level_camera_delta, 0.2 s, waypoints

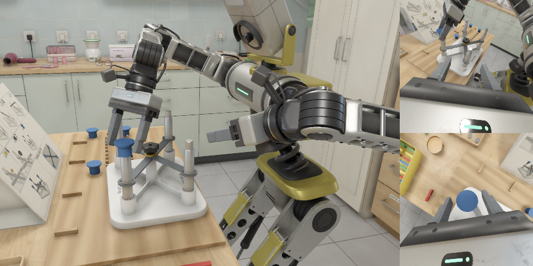R -165 295 704, -24 89 -38, -85 0 53, 68. L 59 232 621, -58 40 71, 78 0 63, 68. Base. Camera 507, 1 35 94, 100 -2 0

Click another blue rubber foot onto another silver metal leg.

R500497501500499500500 L500500500 B500500500
